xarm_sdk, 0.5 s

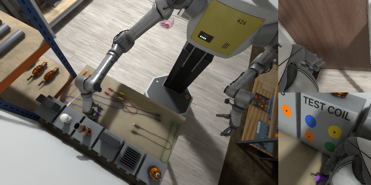R 649 -402 811, -13 36 -93, 98 17 -7, 7, tips 17 34 122, 19 67 124, 7 47 80, -11 44 71. L 332 326 848, 12 -17 -98, -82 -58 0, 104, tips 9 10 133, 25 -112 135, 7 -113 135, -11 -113 131. Base. Camera 763 -117 1720, -38 -12 -92, -48 88 8
right.set_servo_cartesian([648.5, -401.8, 811.2, -175.8, -21.9, 98.4])
right.set_gripper_position(54)
right.move_thumb(17.0, 34.5, 122.2)
right.move_index(18.6, 67.4, 124.1)
right.move_middle(6.8, 47.0, 80.3)
right.move_ring(-10.8, 43.5, 71.5)
left.set_servo_cartesian([332.2, 326.2, 848.3, 180.0, -12.0, -54.9])
left.set_gripper_position(850)
left.move_thumb(8.8, 9.9, 133.1)
left.move_index(24.9, -112.4, 134.9)
left.move_middle(6.5, -112.6, 135.3)
left.move_ring(-11.4, -113.3, 131.3)
base.move(0.0, 0.0, 0.0)

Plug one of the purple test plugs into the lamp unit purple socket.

right.set_servo_cartesian([647.6, -401.4, 804.0, -175.9, -21.9, 98.4])
right.move_thumb(16.8, 34.1, 122.3)
right.move_index(18.6, 66.4, 123.1)
right.move_middle(5.9, 47.2, 80.1)
right.move_ring(-10.8, 43.7, 71.1)
left.set_servo_cartesian([332.2, 326.3, 848.2, 179.9, -12.1, -54.9])
